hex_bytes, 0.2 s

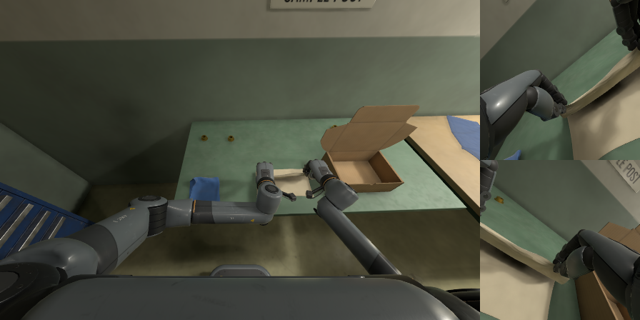R 301 603 402, -3 91 42, -3 -42 90, 0, tips 16 40 124, 24 51 125, 6 49 125, -13 48 121. L 112 608 392, 0 91 41, -2 41 -91, 0, tips 15 -40 123, 24 -51 125, 6 -50 124, -13 -48 121. Base. Head 0 52. Camera 684, 0 79 61, 100 0 0

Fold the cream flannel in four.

80076D8067B97FE7FCFEA8008008008008008008008008008008008008098827FD8508077FFFFF800800800800800800800800800800800800800800800800800
